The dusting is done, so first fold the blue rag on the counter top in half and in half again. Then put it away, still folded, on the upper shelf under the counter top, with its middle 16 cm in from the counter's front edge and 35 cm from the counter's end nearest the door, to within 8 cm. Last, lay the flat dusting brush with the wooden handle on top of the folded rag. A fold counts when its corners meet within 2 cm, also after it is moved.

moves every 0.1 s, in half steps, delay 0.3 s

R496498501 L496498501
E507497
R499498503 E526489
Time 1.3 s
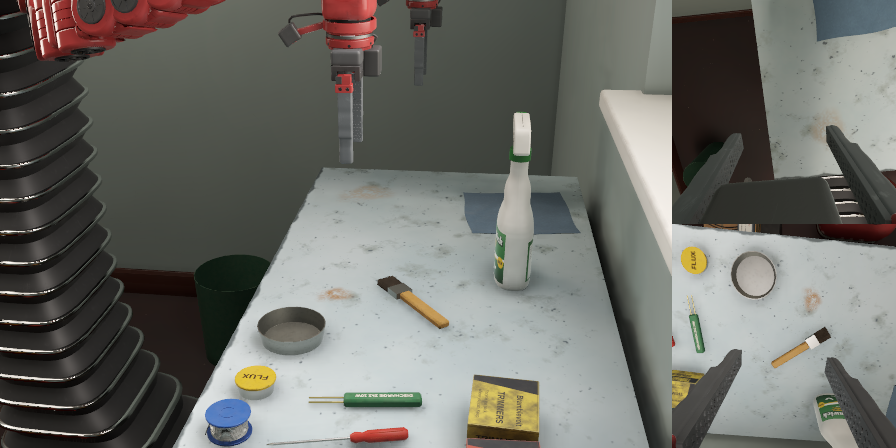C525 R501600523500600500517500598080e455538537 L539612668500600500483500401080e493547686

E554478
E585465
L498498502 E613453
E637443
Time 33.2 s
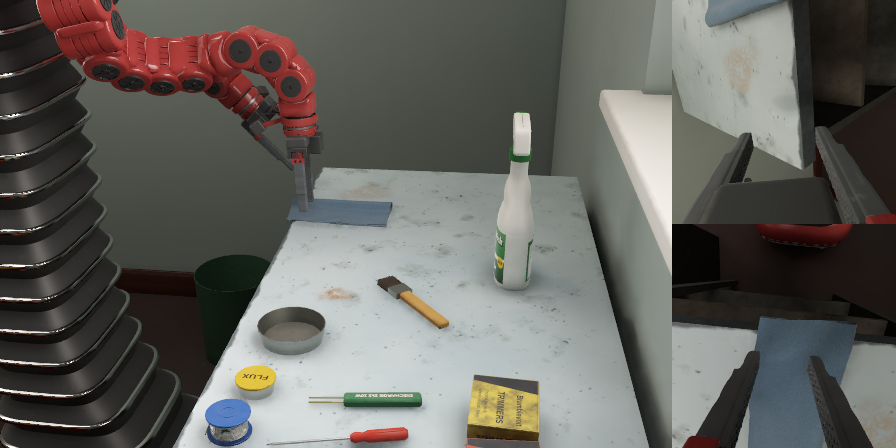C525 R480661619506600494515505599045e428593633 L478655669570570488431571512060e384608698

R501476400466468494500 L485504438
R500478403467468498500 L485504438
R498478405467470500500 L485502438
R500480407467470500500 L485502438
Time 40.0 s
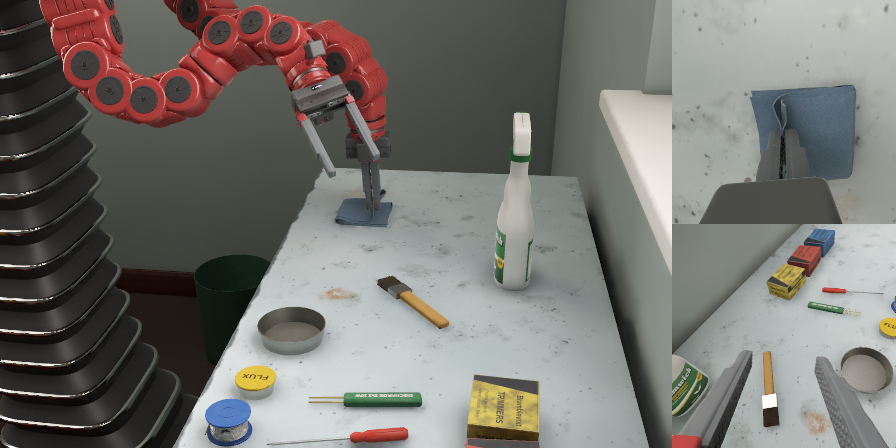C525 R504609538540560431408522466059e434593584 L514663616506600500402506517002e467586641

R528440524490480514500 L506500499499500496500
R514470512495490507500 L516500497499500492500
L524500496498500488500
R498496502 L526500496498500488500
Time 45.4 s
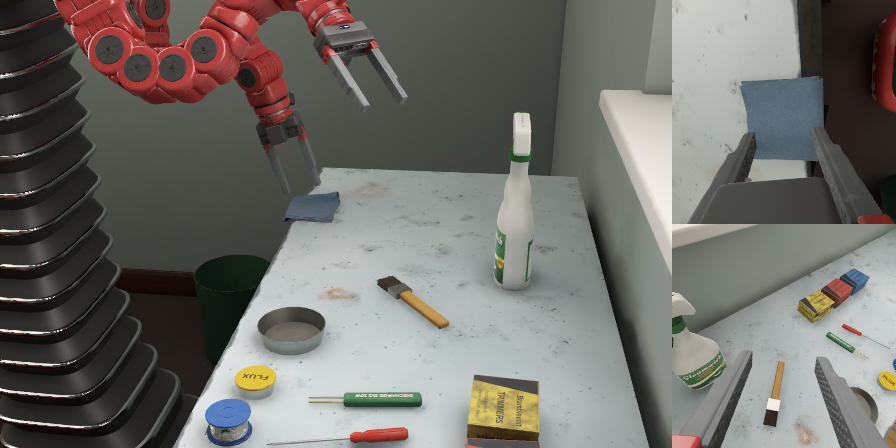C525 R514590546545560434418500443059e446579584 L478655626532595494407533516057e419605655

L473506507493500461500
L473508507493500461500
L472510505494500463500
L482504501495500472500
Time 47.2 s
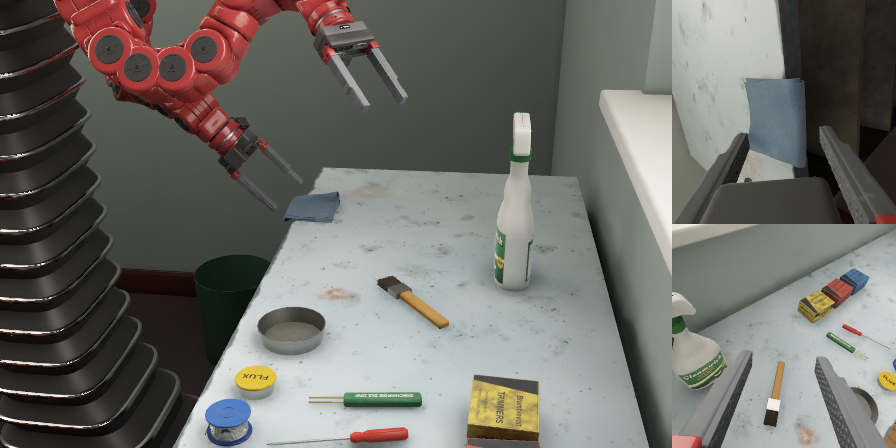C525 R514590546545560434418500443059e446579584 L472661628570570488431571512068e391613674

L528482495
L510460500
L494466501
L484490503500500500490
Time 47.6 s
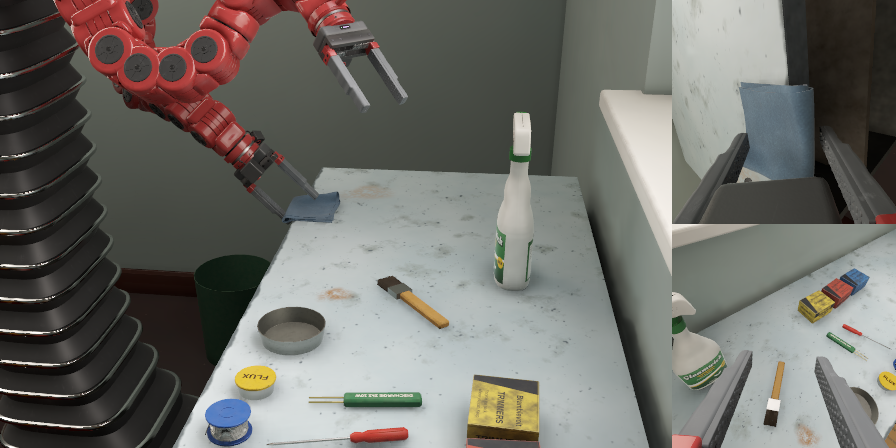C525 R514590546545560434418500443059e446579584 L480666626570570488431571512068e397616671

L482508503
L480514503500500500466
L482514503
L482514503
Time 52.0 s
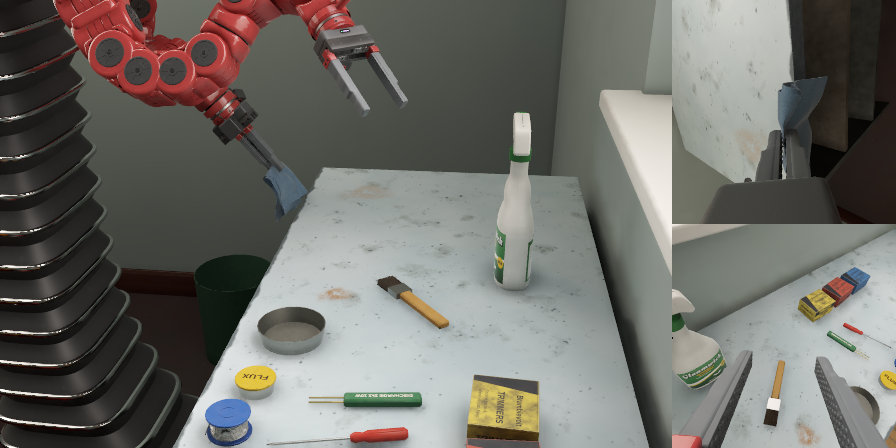C525 R514593546545560434418500443059e446582584 L467649633564576489425565513003e393610678

R496548501e500550500 L496548501e500548500
R498542500e502546500 L496546501e500548500
R498544500e502548500 L498546500e500548498
R498546502e502548502 L498548500e500550498
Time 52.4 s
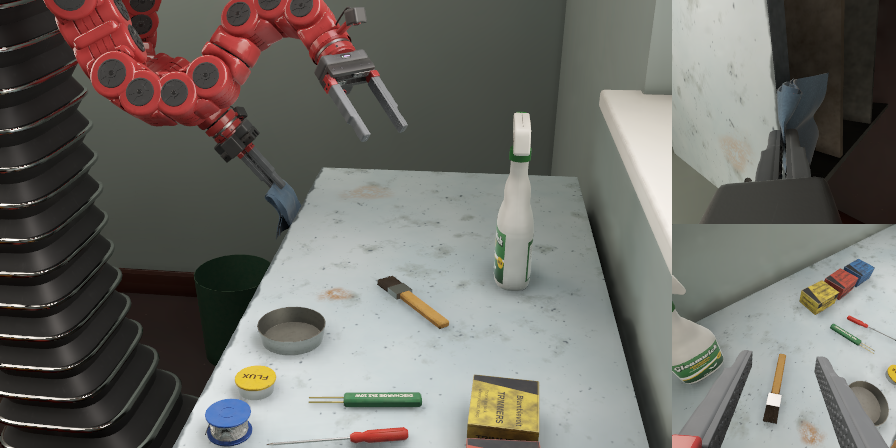C525 R514603546545560434418500443059e445591584 L467659633564576489425565513003e393619678

R498548500e502550502 L498548500e502550498
R498546500e502548500 L498546500e502550500
R498546500e502548500 L498546500e502550500
R498548500e502550500 L498548500e502550498
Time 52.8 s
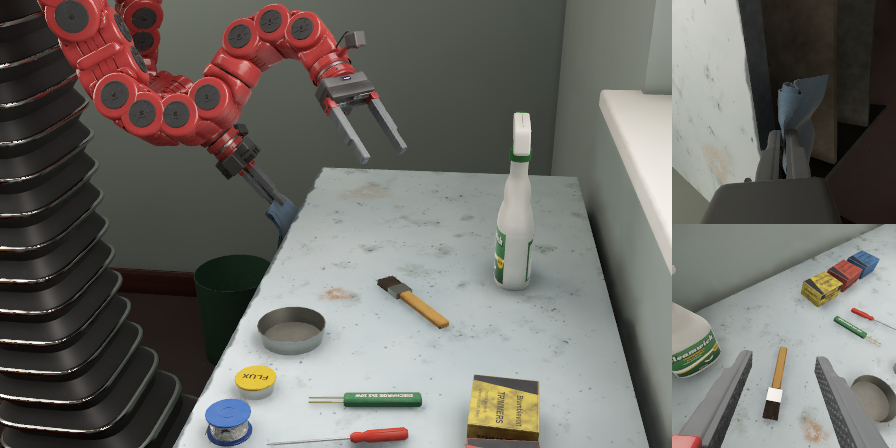C525 R514611546545560434418500443059e445600584 L467668633564576489425565513003e393628678

R498548500e500550502 L498550500e500550498
R498544500e502548502 L498546500e500548498
R498542500e502546500 L498544500e502548498
R498546502e502548500 L498546500e502548500
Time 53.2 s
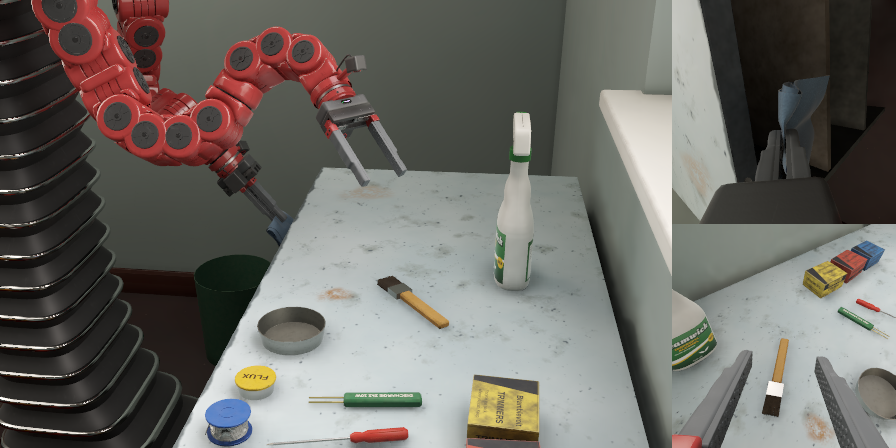C525 R514621546545560434418500443059e445609584 L467677633564576489425565513003e393637678

R498546502e502548500 L498546500e502548500
R498546500e500548500 L498546500e500548498
R498544500e502548500 L498544500e500548498
R498546500e502548500 L498546500e502548498
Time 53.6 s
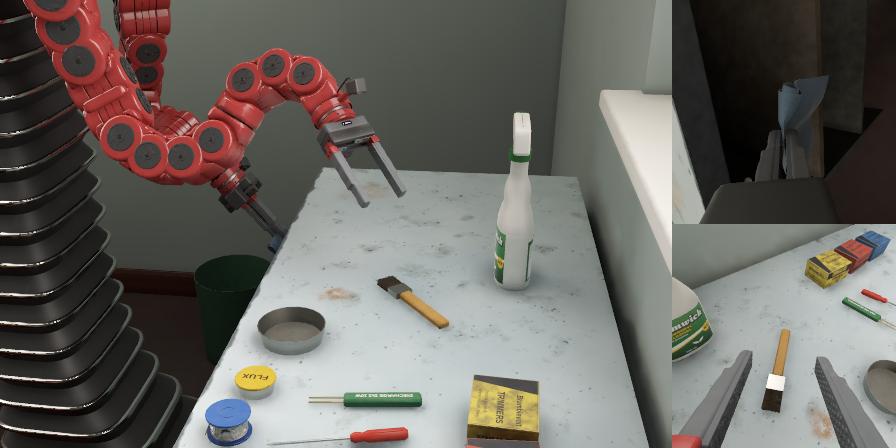C525 R514629546545560434418500443059e445618584 L467686633564576489425565513003e393646678

R498542500e502546502 L498542500e502548500
R498534500e506540501 L498534500e504544497
R498520500e506528499 L498522500e504532497
hold
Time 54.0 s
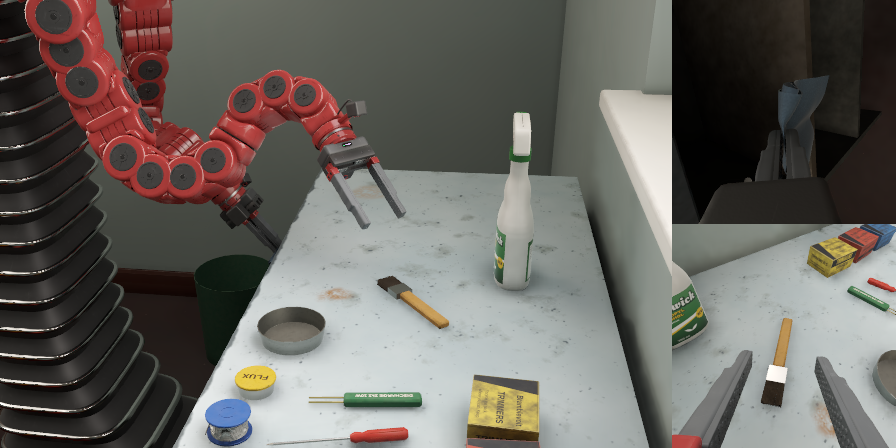C525 R514638546545560434418500443059e445627584 L467695633564576489425565513003e393655678

hold
hold
hold
L502500498500502498500
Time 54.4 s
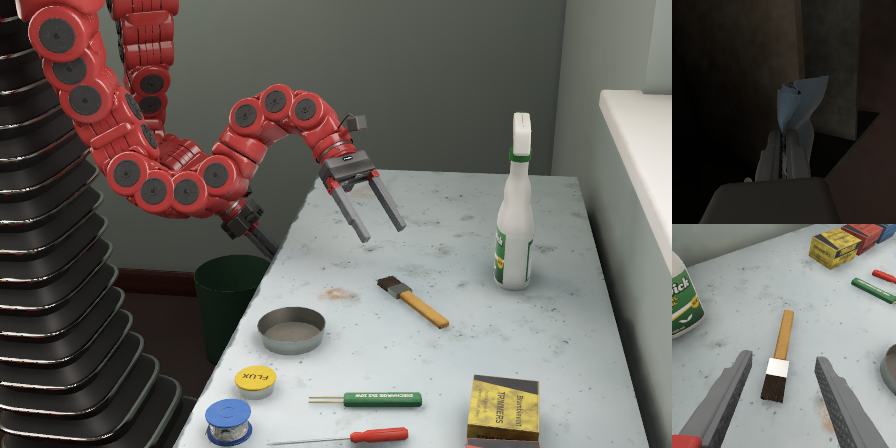C525 R515643546545560434418500443059e446632584 L467700633564576489425565513003e393661678

L517510481496508489500
L534522460494516477500
L547530443490524467500
L554532434488528466500
L566528426488528468500
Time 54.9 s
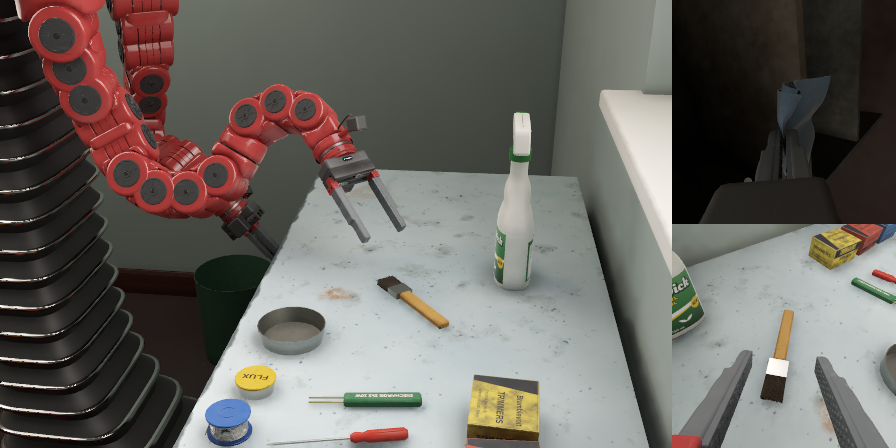C525 R514643546545560434418500443059e446632584 L468700632565575488426566514003e393662678

L580522421489524471500
L592514419490522477500
L598508420491518481500
L601504424491518485500
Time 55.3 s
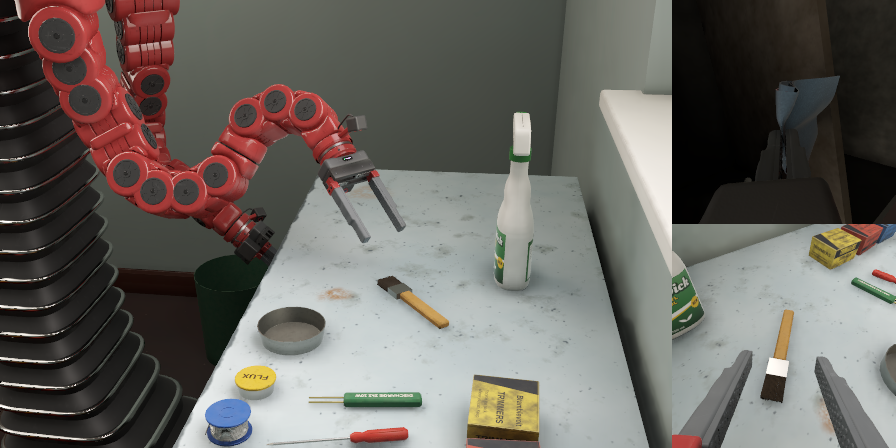C525 R514643546545560434418500443059e446632584 L478707621576560474443580519003e395668678

L601502424491516485500
L601502426492516487500
L597504427492516487500
L575500442494512491500
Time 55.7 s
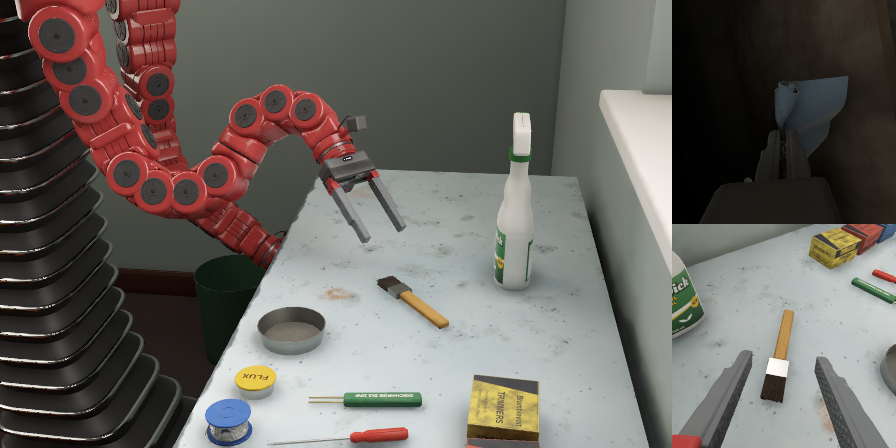C525 R514643546545560434418500443059e446632584 L496709606579548462457588520003e409671670

L548500461497508494500
L530502475497506496500
L527498477497506496500
L525502481499506496500
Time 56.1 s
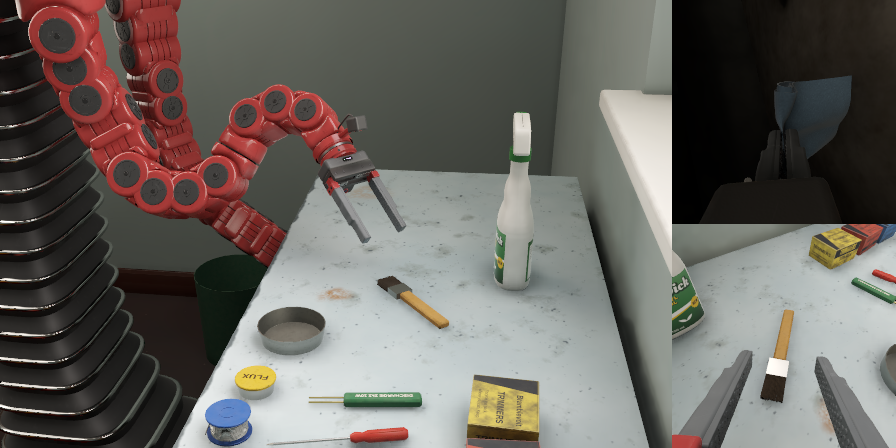C525 R515643546545560434418500443059e446632584 L514710593579539453466592519003e424671659

L523504478499506496500
L525502478e538492483
L511520484500504498500e540496499
L507522493e537494504
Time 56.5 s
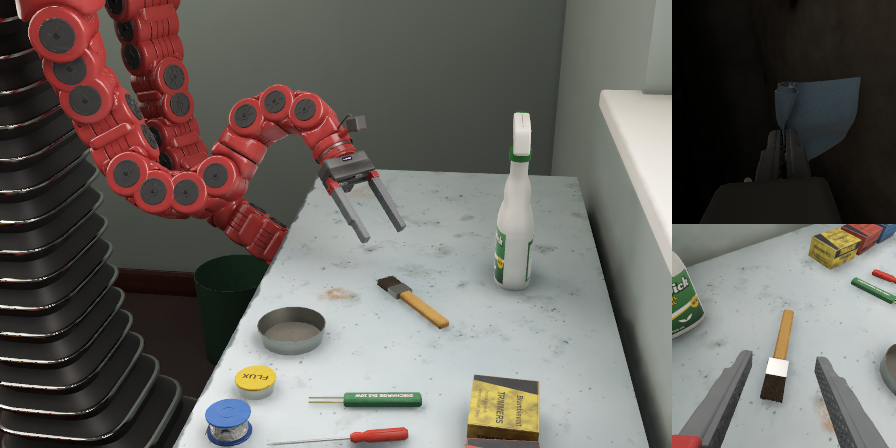C525 R514643546545560434418500443059e446632584 L519710589578537450469593520003e429670654

L504520497497502496500
R498498502 L491516508
L472520517
L458522527
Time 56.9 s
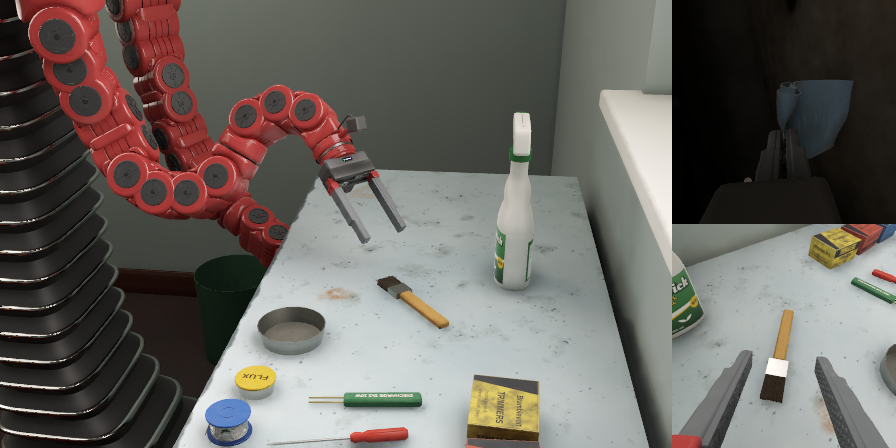C525 R514643546545560434418500443059e446633584 L522714586577536448471593521003e435669652

L451520533498498500500
L449522535500500502500
L449526535500500502500
L452524530500500502500
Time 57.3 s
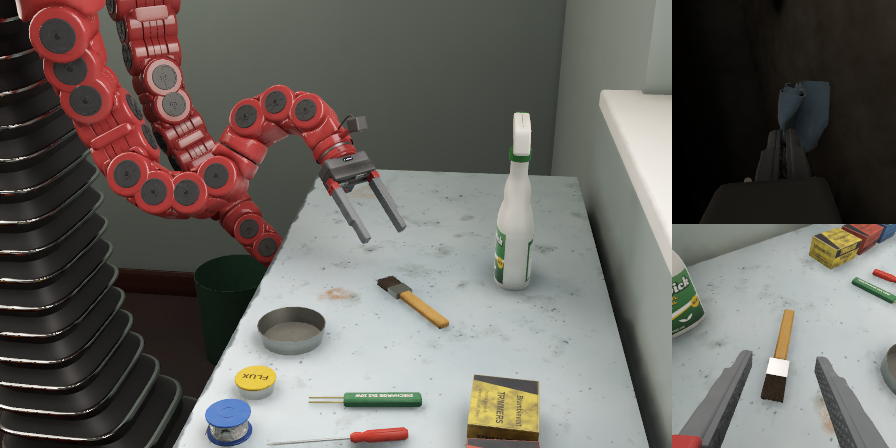C525 R515643546545560434418500443059e446633584 L519718588578535447472594520003e434670655

L453528532503500504500
L455528532
L460524525
L472514517
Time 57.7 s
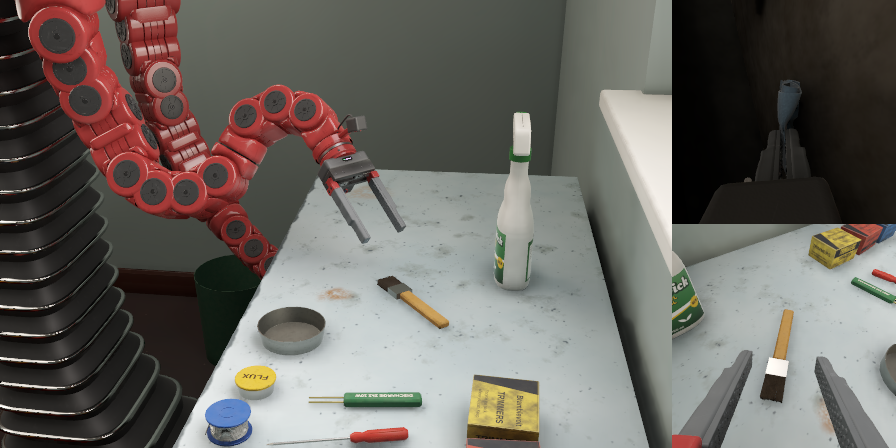C525 R514643546545560434418500443059e446633584 L510723594577536448470593520003e426674661

hold
hold
hold
hold
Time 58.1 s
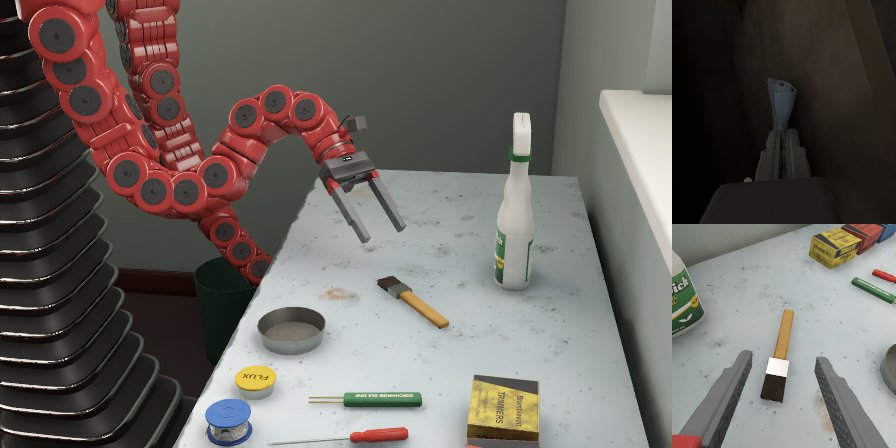C525 R514643546545560434418500443059e446633584 L503728599577538448469593521003e421676666

hold
hold
L500496500
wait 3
L498498500500500500517
hold
hold
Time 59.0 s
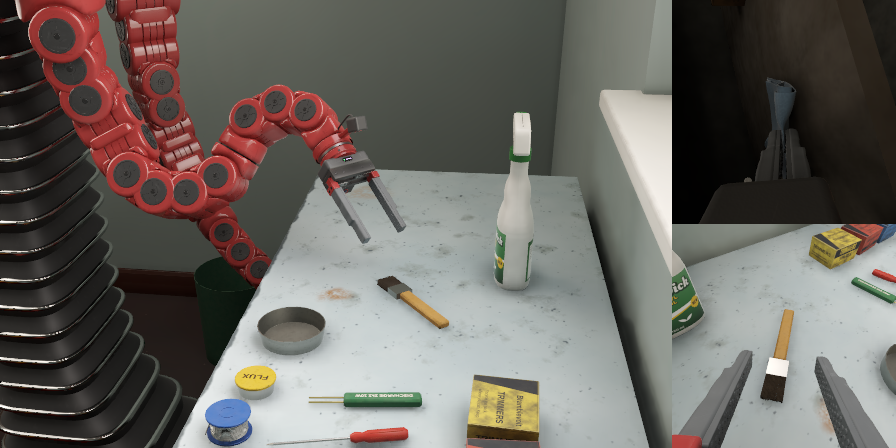C525 R514643546545560434418500443059e446633584 L503728599577538448469593521003e421676666

hold
L494504503
L482504511
L467502522
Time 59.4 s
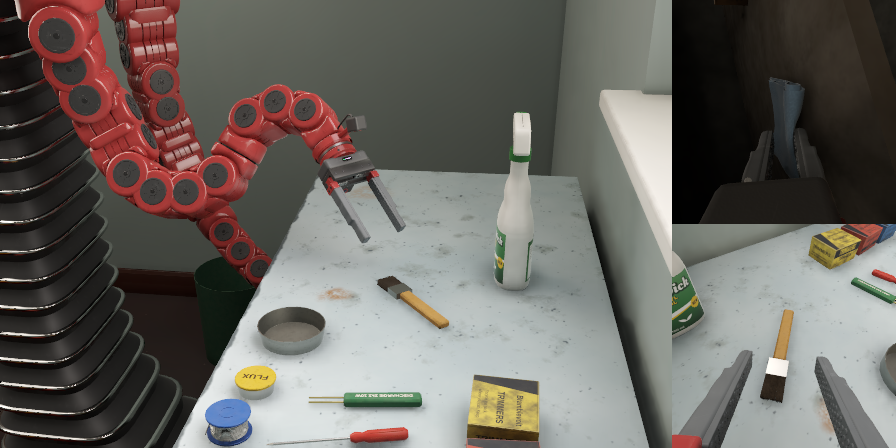C525 R514643546545560434418500443059e446633584 L503727599577537448469593521019e421676666

L454500530
L449498535
L438486543
L427472549
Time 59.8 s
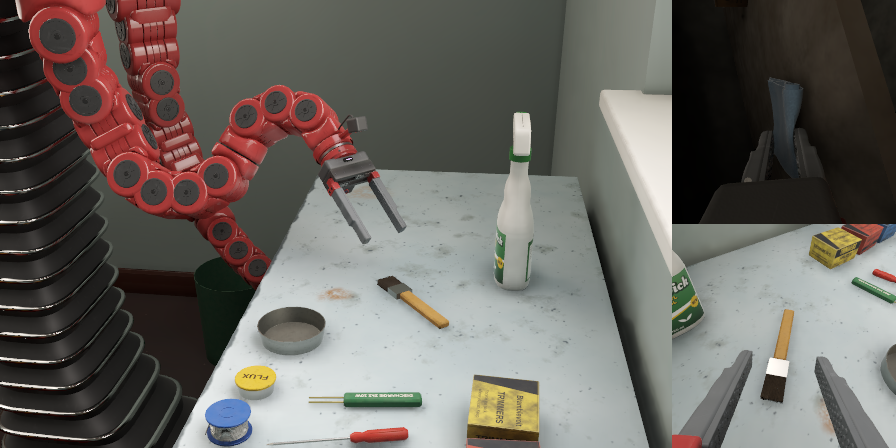C525 R515644546545560434418500443059e446633584 L501727600577537448469593521019e419677668

L422458554
L424454554
L448464539
hold
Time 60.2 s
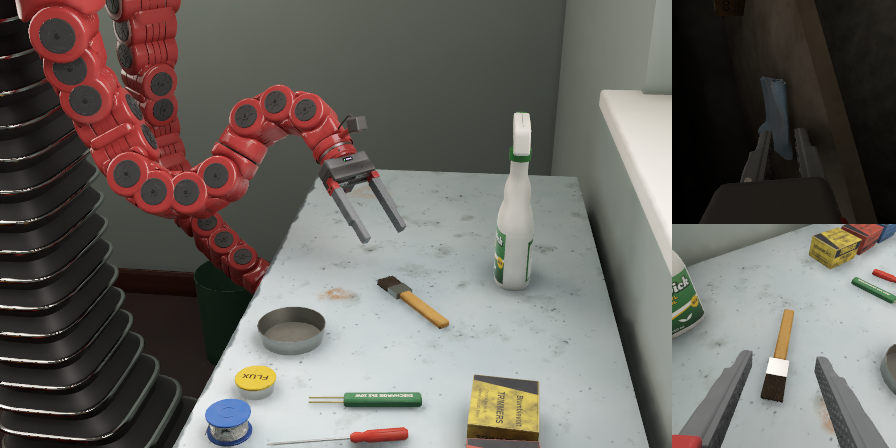C525 R515643546545560434418500443059e446633584 L490725608577538448468592521020e405677674

L495490505
hold
hold
hold
